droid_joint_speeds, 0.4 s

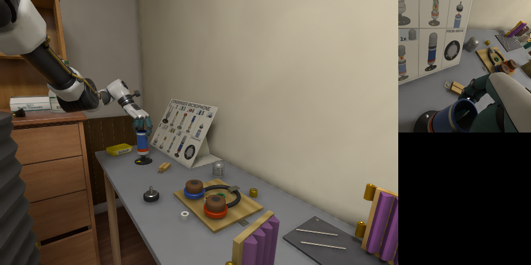R joints 47 14 42 -23 -109 118, 494 -461 140, 0 -1 -100, -69 -73 1, 42, tips 14 18 124, 24 75 125, 5 76 125, -10 43 56, -22 42 51. Torso joints 442. Base. Camera -488 -397 402, 91 -32 -26, -32 -95 2

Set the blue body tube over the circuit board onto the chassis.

[0.06, 0.00, -0.11, 0.03, -0.01, 0.12, 0.71, 0.000, 0.000, 0.000, 0.000, 0.000, 0.000, 0.000, 0.000, 0.000, 0.000, 0.000, 0.000, 0.000, 0.000, 0.000, 0.000, 0.000, 0.000, 0.000]
